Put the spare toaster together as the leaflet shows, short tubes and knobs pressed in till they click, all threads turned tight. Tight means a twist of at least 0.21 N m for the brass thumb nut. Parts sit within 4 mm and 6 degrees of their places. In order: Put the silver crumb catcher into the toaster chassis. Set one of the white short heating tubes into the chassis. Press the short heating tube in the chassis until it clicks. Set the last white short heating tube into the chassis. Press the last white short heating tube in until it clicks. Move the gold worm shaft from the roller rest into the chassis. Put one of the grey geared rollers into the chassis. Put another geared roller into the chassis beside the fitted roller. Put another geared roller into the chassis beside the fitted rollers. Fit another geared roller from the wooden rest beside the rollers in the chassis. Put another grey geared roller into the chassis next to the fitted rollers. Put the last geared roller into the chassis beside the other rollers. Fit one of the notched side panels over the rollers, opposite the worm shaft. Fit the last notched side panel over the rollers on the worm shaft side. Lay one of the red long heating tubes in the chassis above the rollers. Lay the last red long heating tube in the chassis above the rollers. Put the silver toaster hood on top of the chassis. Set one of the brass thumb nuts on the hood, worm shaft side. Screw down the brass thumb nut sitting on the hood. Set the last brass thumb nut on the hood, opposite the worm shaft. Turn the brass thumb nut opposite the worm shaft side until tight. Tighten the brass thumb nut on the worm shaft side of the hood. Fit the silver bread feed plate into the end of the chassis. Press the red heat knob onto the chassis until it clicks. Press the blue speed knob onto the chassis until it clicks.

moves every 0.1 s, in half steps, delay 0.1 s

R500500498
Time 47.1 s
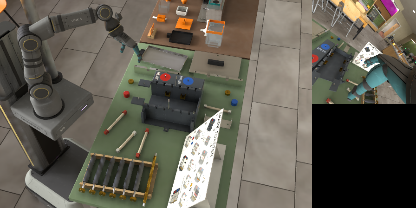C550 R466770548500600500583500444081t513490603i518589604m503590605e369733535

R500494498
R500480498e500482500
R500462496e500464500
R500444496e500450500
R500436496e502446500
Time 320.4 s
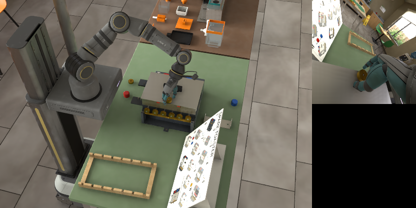C550 R508822528501600500428501430029t513512604i512569606m505537562e456748575

R496402496t500500501i500498500
R498384498
R498390498
R498416498t500501500
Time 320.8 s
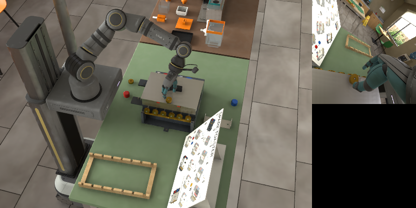C550 R507806528502600500428501430029t513511605i513567605m505537562e451741573

R500450496
R500476498
hold
hold
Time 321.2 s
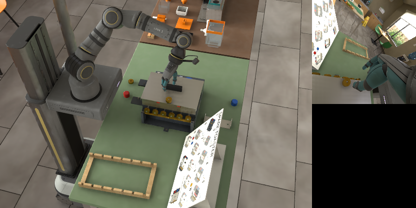C550 R507798528501600500428501430028t513512605i513567606m505537562e450739572

hold
hold
R498502502502498500500
R494508514504494504500
R483518538508486508500e480482500
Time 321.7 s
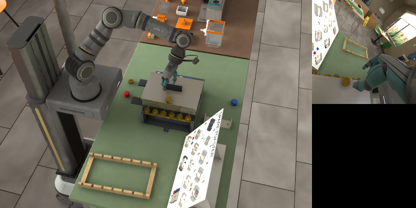C550 R507798528501600500429501430028t513512605i513567606m505537562e450739572

R469528569512474512500e464468495
R452534601516458516500e448452489
R436536631518442520500e432444483
R417530657516426520500e420438473
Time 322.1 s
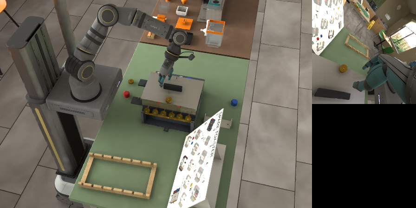C550 R502803540493600506441501419028t513512605i513567606m505537562e445734572

R399520672514410516500e411436462
R383504676512396508500e403438450
R373490668508388498500e401444438
R369478650506384488500e405452428
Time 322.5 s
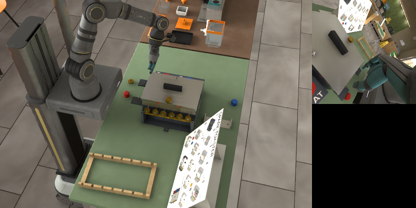C550 R485806568482598507488504401028t513512605i513567606m505537562e431724566

R374470628504388480500
R384466602504396476500
R401468578504412476500
R423472555504430478500
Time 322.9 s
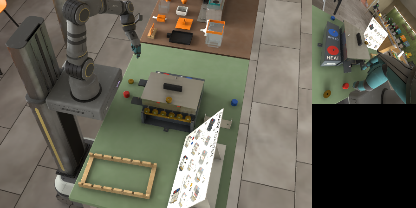C550 R465801589491600499549504413028t513512605i513567606m505537562e416717555

R449480533504454484500
R474488516502474492500
hold
hold
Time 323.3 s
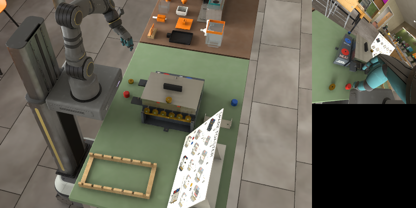C550 R457798595500600500570500429028t513512605i513567606m505537562e411716547

hold
R502524498
R502554498
R502598498
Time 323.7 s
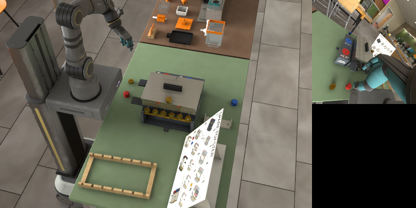C550 R457800595500600500571500429028t513512605i513567606m505537562e410716547

R502632498
R500660498
R500672498502500500500
R498674496e556558627
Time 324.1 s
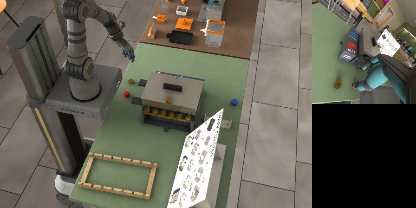C550 R457822595500600499570499429028t513512605i513567606m505537562e415718559

R498664496
R498636494
R500600496
R500558496
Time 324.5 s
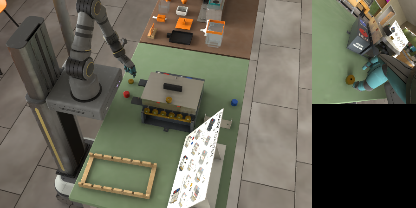C550 R457848595500600499570500429028t513512605i513567606m505537562e423728579

R500528496502500500500
hold
hold
R502498498
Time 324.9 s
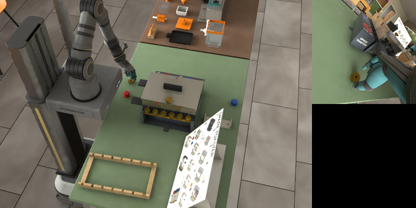C550 R457853595500600500570500429028t513512605i513567606m505537562e425733585

hold
R500506498
R500520500
R498532500
R498536500
R500530498
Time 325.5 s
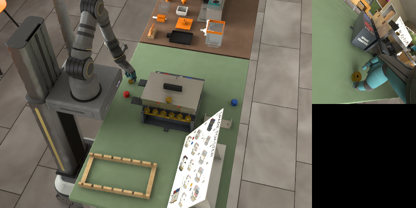C550 R457856595500600500570500429028t513512605i513567606m505537562e425735587

R500518496
hold
R500502498
Rt500505500i500495500
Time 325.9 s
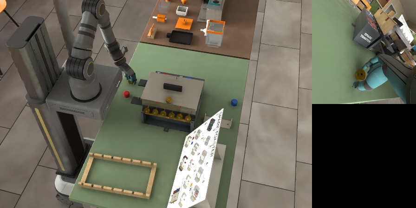C550 R456860595500600500570500429028t513512605i513567606m505537562e426738590

hold
Rt500505500i500495500
Rt500504500i500494500
Rt500504500i500494500
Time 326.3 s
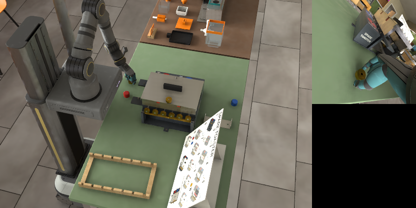C550 R456860595500600500570500429021t513516605i513563606m505537562e426738590

Rt500504500i500494500
Rt500505500i500494500
Rt500505500i500498500
Rt500504499i501495499
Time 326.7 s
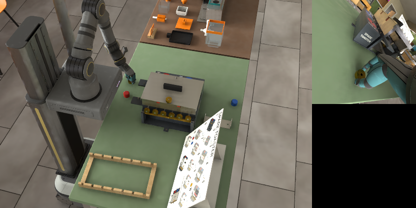C550 R456860595500600500570500429015t513520605i513557606m505537562e426738590

Rt500507498i501491497m500500498
Rt500511497i501487496m500500497
hold
Rt501513497m500500497
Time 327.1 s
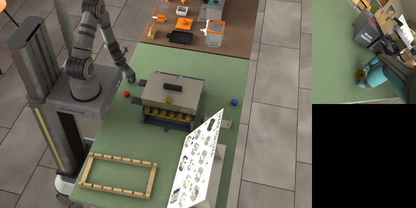C550 R456860595500600500570500429014t513520605i513556605m505537560e426738590

Ri502489497
Rt501512497m500500497
hold
hold
R502476498m500500498
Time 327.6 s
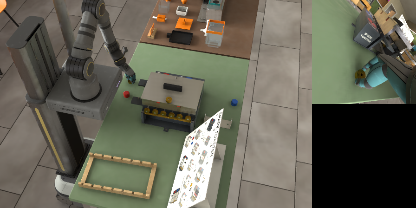C550 R456860595500600500570500429013t513520604i513556605m505537556e426738590

R502450498
R500408498
R500374498m500500498
R504348496
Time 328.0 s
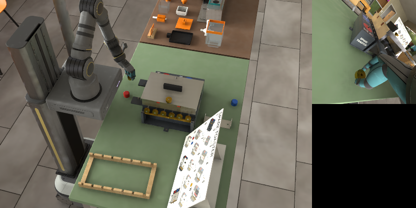C550 R456850595500600500571500429013t513520604i513556605m505537555e425733585

R510336492500498500500
R528348483498494500500
R555370469498488502500
R591408454498478502500
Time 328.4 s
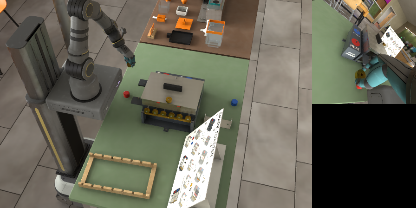C550 R460823594500600500573500431013t513520604i513556605m505537553e417719560

R623442438500470500500
R643470427500464500500
R653488421500462498500
R660496419500460498500
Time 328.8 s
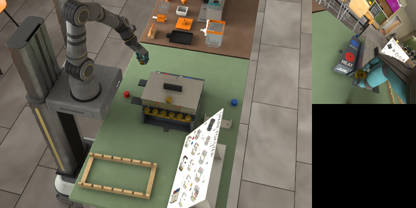C550 R478816585499600500582501443013t513520604i513556605m505537553e416717553

R660498417500460498500
R653498421500462498500
R641498427498466498500
R615500440500472498500
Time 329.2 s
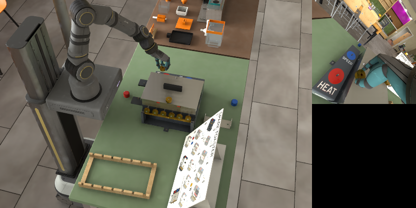C550 R503815572499600500593501462013t513520604i513556605m505537553e422718553

R585500456500478498500
R551500473
hold
R510500494500498498500
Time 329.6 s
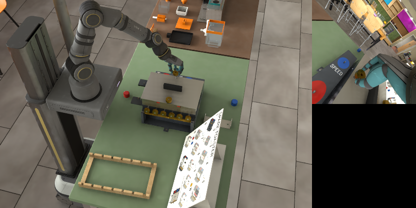C550 R517815565499600500596501473013t513520604i513556605m505537553e430720554

hold
hold
R500498498
R498500498
R498506498
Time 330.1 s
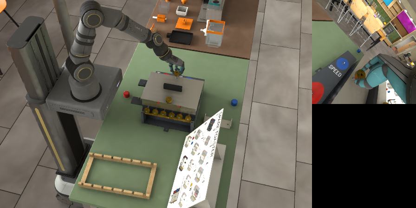C550 R517815565500600500596500474013t513520604i513556605m505537553e431721554

R498510498498500500500
R498514498
R498514498
R500514498
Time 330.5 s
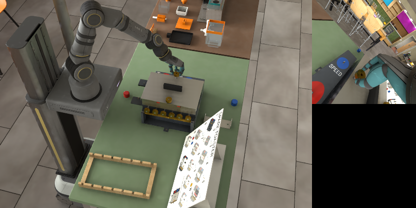C550 R517817565500600499596500474013t513520604i513556605m505537553e431721555

R500512498
R500512498
R500510498
R500510498
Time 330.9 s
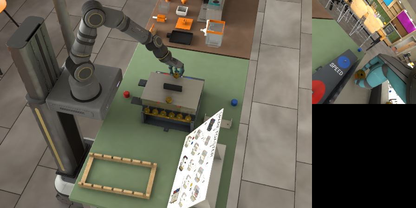C550 R517819565500600499596500474013t513520604i513556605m505537553e433722556

R500510498
hold
hold
Rt502512497m500501499
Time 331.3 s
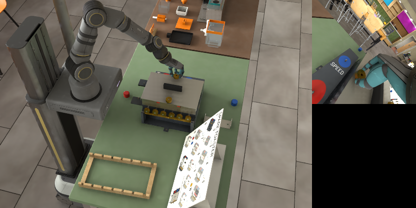C550 R517821565500600499596500474013t513520604i513556605m505537553e433722557

hold
R500500498
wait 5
Rt501507499i501493499
Rt500501500i500499500
Rt500499500i500501500
Rt500499500i500501500
Rt500498500i500502500
Rt500497500i500502500
Rt500493500i500508500m500499503
Ri500508500m500500505
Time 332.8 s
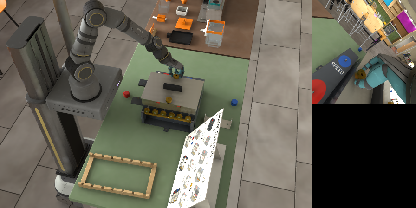C550 R517821565500600499596500474019t513517605i513559606m505538552e433722557

Rt500496500m500500505
Rm500500505
Rm500499504
Rm500499504
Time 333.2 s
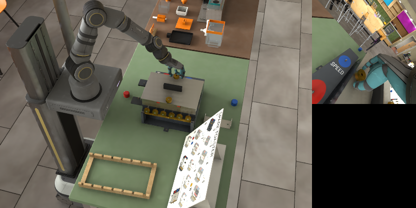C550 R517821565500600499596500474027t513512605i513567606m505537559e433722557

R498498500
R488498502502500500500m500500502
R478498498
R468498483504500500500
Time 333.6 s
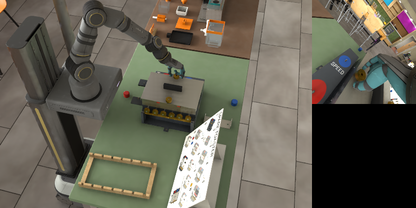C550 R516821565500600499596500474027t513512605i513567606m505537562e433722557

R460498477
R450500483
R450500503i500497500
R457500529i500495499
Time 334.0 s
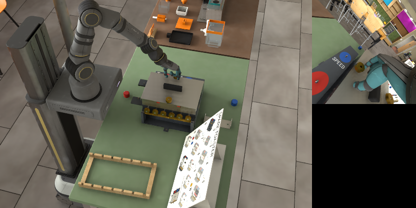C550 R511820563500600500596500473029t513512605i512570606m505537562e428720554

R477500546
R503500552i502494500
R529500547500498500500i502497500
R548502523
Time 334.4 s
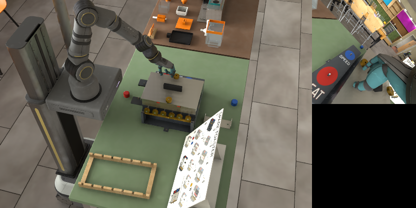C550 R505820568500600500596500473026t513512605i512564605m505537562e426719555

R552502497i501503501
R543500469i501504501
R523500452i500507501
R497500444i499507500
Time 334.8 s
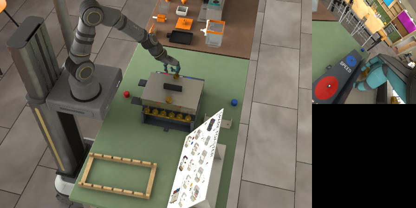C550 R513821570500600500597500474024t513512605i514561605m505537562e431721557

R473500447i498505500
R455500471
R450500501i498496500
R457500529i498495500
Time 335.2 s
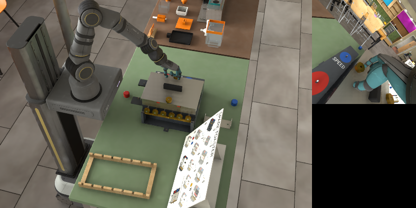C550 R511821563500600500597500474030t513512605i514572605m505537562e429720555

R477500546i500493500
R503500552i502492500
R529500551i502495500
R548502525
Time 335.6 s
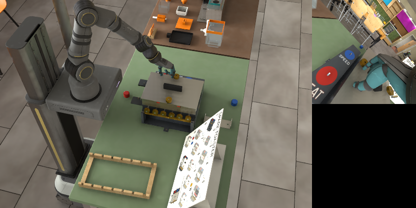C550 R505820568500600500596500473026t513512605i511564605m505537562e426719555

R552502497
R543502469i500505500
R525500450i500507500
R499500442i499508500
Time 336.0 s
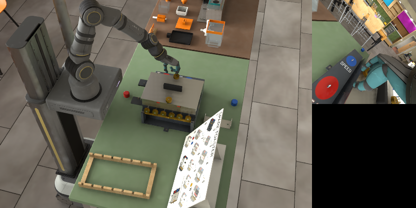C550 R512821571500600500597500474024t513512605i514560605m505537562e431721557

R473500445i498507500
R453500471i498500500
R448500501i498497500
R459500527i499496501
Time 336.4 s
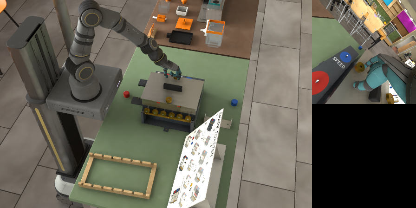C550 R510821563500600500597500474029t513512605i513571605m505537562e429720555

R477500544i500493501
R503500552i502492501
R529502551i502494500
R550502527i502499500
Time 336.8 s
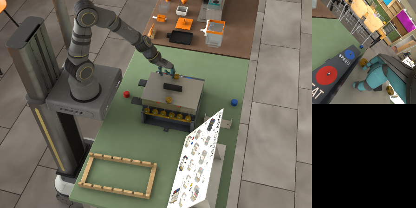C550 R505821567500600500596500473026t513512605i511565606m505537562e426719555

R552502497i501502500
R543500469i501505500
R523500452i500505500
R499500444i499507500
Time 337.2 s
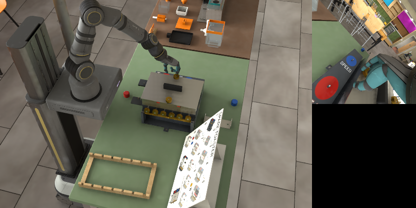C550 R512821570500600500597500474024t513512605i514561605m505537562e431721558

R475500446i498506500
R455500471i497500500
R448500499i498496500
R457500527i499496500
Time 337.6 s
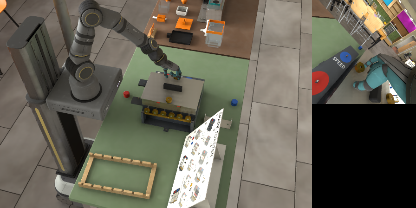C550 R511821563500600500597500474029t513512605i513571605m505537562e429720555

R477500544i500493500
R503500552i502493500
R529500549i502495500
R550502525
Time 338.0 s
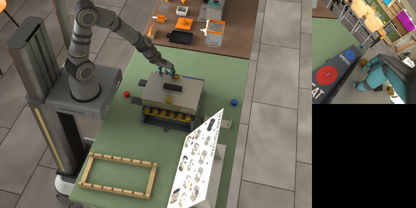C550 R505821568500600500596500473026t513512605i511565605m505537562e426719555

R554502497i501502500
R545500471i500505500
R525500452i500507501
R497500444i499508501
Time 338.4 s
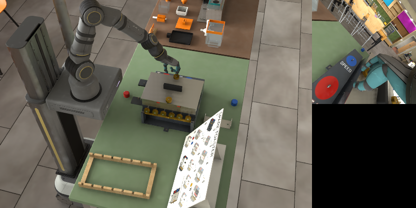C550 R513821570500600500597500474024t513512605i515560605m505537562e431721557

R473500445i498507500
R455500471
R450500499i498496500
R459500527i499495500
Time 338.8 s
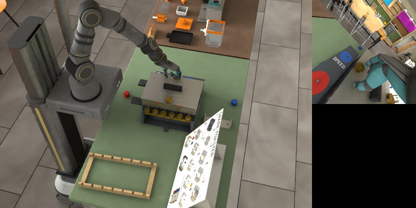C550 R510821563500600500597500474030t513512605i513572605m505537562e429720555

R477500544i500493500
R503500552i502492500
R529502551i502495500
R550502525
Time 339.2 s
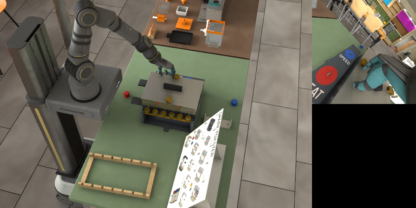C550 R505821568500600500596500473026t513512605i511565605m505537562e426719555

R552502497
R543500469i500504501
R523500450i500505501
R499500442i499507501
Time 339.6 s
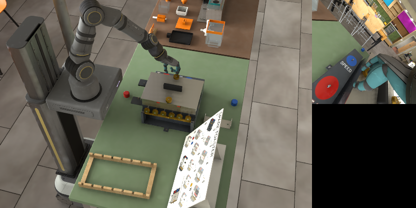C550 R512821571500600500597500474024t513512605i514561605m505537562e431721558

R475500446i498506500
R455500471
R448500501i498496500
R459500527i499496500
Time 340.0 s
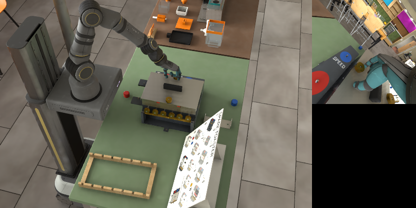C550 R509821563500600500596500474030t513512605i512572605m505537562e428719555

R477500546i500493500
R501500560i502492500
R527500563i503492500
R555500547i503495500
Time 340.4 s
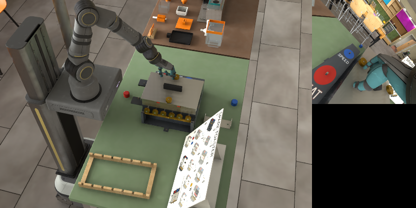C550 R505821566500600500596500471028t513512605i511567605m505537562e426719555

R564504501i501500500
R555502459i500502500
R537500445i499503500
R521500456
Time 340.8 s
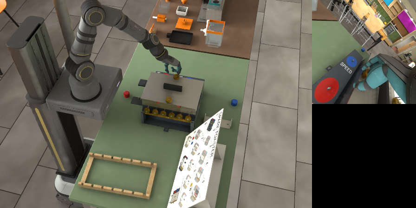C550 R514822571500600500596500474026t513512605i513564605m505537562e432722558

hold
hold
R500500496
hold
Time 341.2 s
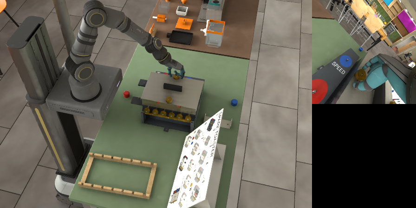C550 R517822565500600500597500474027t513512605i513566605m505537562e433722557

hold
hold
Rt500498500i500503501m500500502
Rt500492501i502510501m499502515
Rt500484500i504517500m499514532
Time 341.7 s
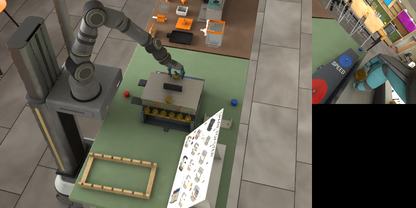C550 R516822565500600500596500474029t513511605i512568606m505537564e433722557

Rt500481499i505518499m499540539
Rt500485498i502513498m499550527
Ri502507498m499536512
Ri501502499m499539506
